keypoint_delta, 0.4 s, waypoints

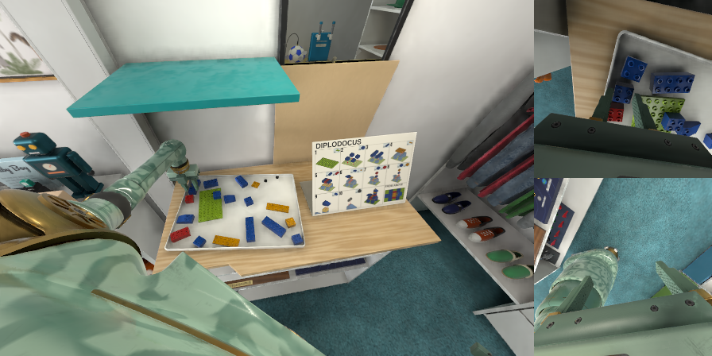R 387 651 -74, 0 100 0, 86 0 -51, 110. L -336 610 509, 1 100 0, 100 -1 9, 34. Base. Head 31 47. Camera 646, 0 73 68, 100 0 0

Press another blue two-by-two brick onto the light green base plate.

R500500500 L499500500467500498534499504 B500500500 E499500
